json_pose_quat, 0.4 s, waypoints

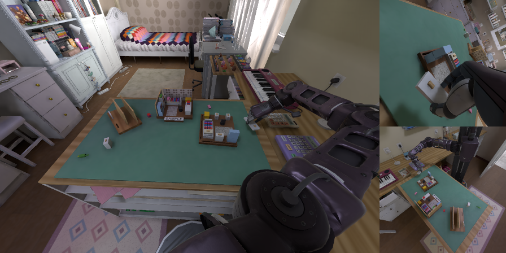R 274 -569 90, 22 -11 -97, 43 90 0, 19, tips 12 17 104, 12 61 105, 6 36 56, -8 35 51, -18 34 45. Base. Head -38 46. Camera 111 -55 523, 55 -43 -72, -62 -79 0
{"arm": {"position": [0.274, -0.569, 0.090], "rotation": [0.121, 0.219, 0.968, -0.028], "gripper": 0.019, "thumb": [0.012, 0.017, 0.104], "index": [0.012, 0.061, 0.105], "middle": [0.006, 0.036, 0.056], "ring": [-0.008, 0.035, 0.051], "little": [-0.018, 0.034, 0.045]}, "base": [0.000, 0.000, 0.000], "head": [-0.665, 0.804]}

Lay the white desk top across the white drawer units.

{"arm": {"position": [0.274, -0.569, 0.096], "gripper": 0.004, "thumb": [0.012, 0.023, 0.103], "index": [0.013, 0.056, 0.104]}}
